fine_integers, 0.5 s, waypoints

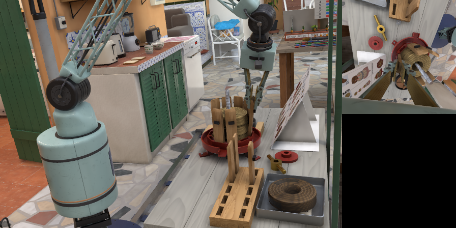R 703 -319 230, 0 27 -96, -77 61 17, 11. Base. Camera 13 -1497 690, 27 91 -33, 94 -32 -13
70317,-31855,23020,-12841,27126,3695,1078,0,0,0

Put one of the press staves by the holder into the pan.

70364,-32418,22659,-12850,27099,3497,55,-3,3,0
